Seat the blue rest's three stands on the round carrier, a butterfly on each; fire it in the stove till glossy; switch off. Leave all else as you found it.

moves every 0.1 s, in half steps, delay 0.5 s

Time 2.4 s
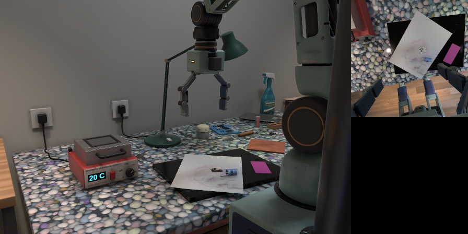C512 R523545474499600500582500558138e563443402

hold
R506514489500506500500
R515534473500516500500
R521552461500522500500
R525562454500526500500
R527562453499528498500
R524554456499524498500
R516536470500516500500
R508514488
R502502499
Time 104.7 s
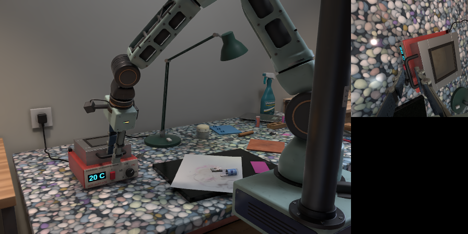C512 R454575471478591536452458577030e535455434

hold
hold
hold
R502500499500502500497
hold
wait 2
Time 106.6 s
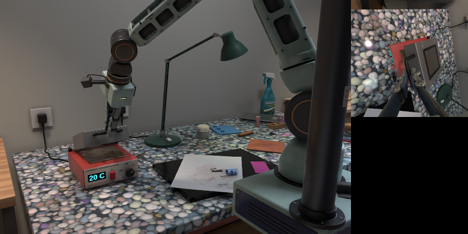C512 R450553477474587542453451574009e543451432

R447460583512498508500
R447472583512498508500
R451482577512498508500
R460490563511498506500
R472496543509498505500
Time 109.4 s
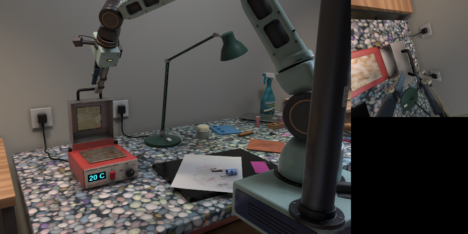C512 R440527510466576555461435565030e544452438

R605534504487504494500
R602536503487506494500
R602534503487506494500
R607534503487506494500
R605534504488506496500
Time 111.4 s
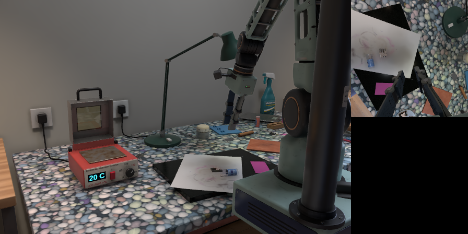C512 R555562513486597522469475592030e575443428

R606500518489506494500
R606504518489506494500
R606518518491506493500
R599534517491506493500
R574558514491506493500
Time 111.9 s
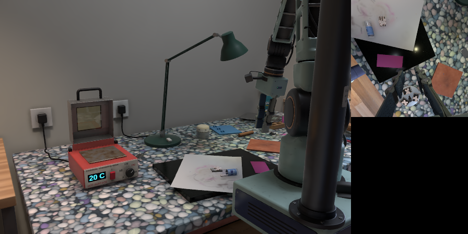C512 R585565516492599513472485595030e580446437

R547578510493504492500
R520570503
R504552500
R497526499
R497508499500500500500
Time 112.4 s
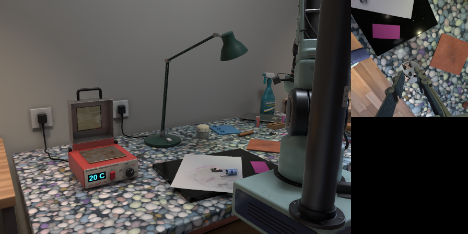C512 R614572521498600502477497597030e587453453

R500500500
hold
R501502502
R507512502
R512524502
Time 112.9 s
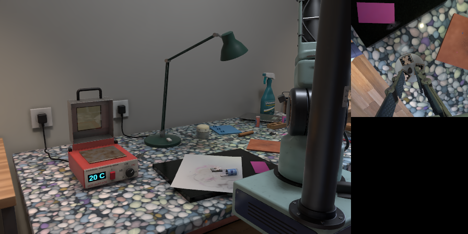C512 R617584522500600501478499598030e589457460

R510532503
R503532501
R500526500
R499518498
R500510500
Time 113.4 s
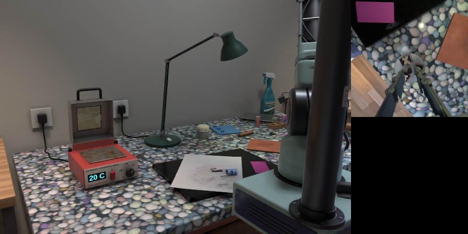C512 R618585522500600500478499598030e591458462

hold
hold
hold
R500500500500500500479
hold
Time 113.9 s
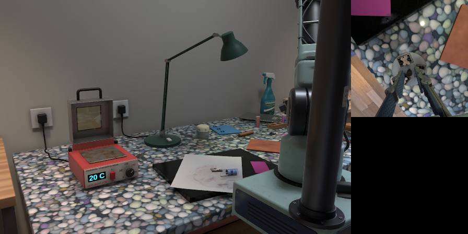C512 R619592522500600500478500598030e592461466

hold
hold
hold
hold
hold
hold
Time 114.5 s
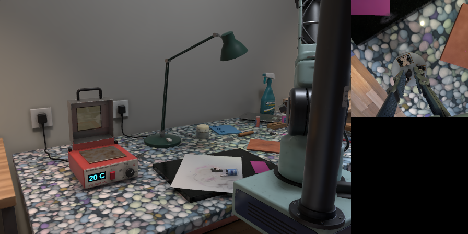C512 R619592522500600501478499598015e592461466

R500488500
R500476500
R500464500
R500454500
R497436499500498500500
R492422497
R476414488498496501500
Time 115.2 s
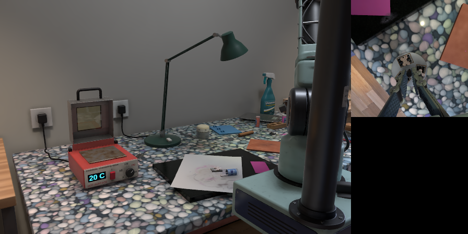C512 R619591522500600500478499598014e592460464

R457416478
R435438465499496498500
R419466457500496500500
R410488452498496501500
R407500449498496501500
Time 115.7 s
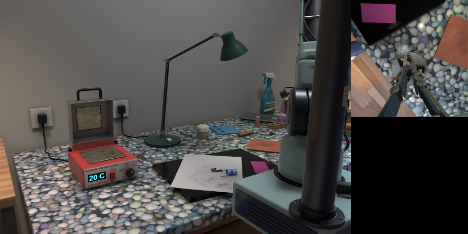C512 R617574521500600501477499597014e588453454

R406506451498496501500
R406506453498496501500
R403504456498496501500
R402502463501496502500
R398502471501496502500
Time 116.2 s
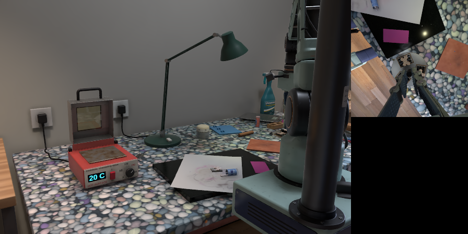C512 R597563510500600500473500596014e579445437

R396502476498496501500
R395500485498494501500
R396498492
R395498496499496503500
R392498498499496503500
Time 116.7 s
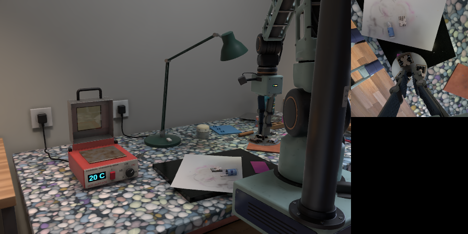C512 R571565499501600501470499595014e575443427

R394496499501496502500
R392496499501496502500
R396496498501496502500
R394498499501496502500
R394498499501496502500
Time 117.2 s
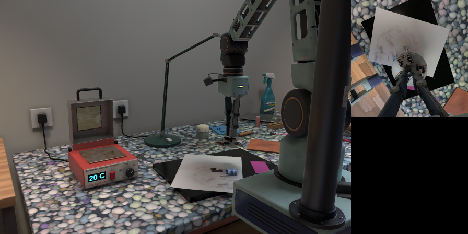C512 R542564496501600500466500594014e569444431

R394498499501496502500
R394496499501496502500
R394496499501496502500
R392496499501496502500
R392498499501496502500
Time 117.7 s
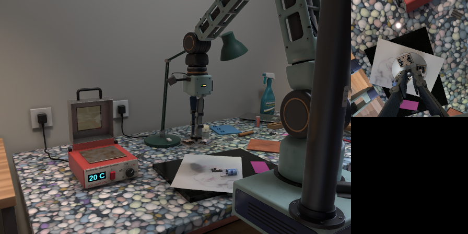C512 R513564495501600500462500593014e560448440

R396498498501496502500
R394498499499496503500
R394498499500496500500
R397498500501496502500
R399500499501496502500
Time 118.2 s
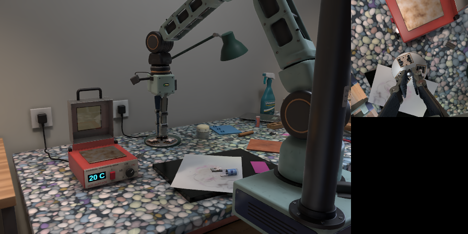C512 R483563495501600500459500591014e545456449

R408504500501496502500
R425512500
R446516500501498502500
R470520501
R486524501501498502500
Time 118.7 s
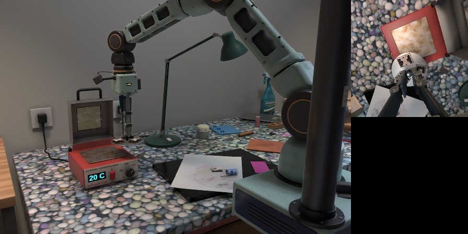C512 R452562494501600500455501589014e527470456

R496516501
hold
hold
hold
R500508500
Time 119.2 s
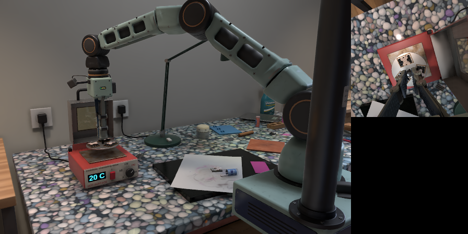C512 R439567494501600500453500588014e517481457

R500518500
R500522500
R500520500
R500516500
R500512500
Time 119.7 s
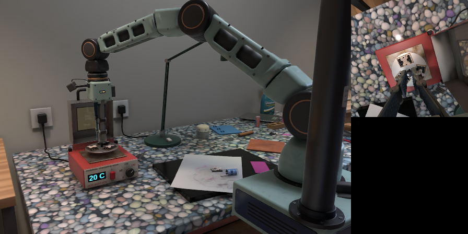C512 R439569494500600500453500588014e517482457

hold
hold
R500504500500500500514
R500502500
hold
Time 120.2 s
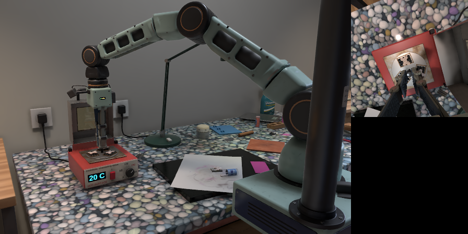C512 R439573494500600500453500588014e516483458

hold
hold
R500480500
R501456497503500501500
R502428495509498507500
R504410494520498512503
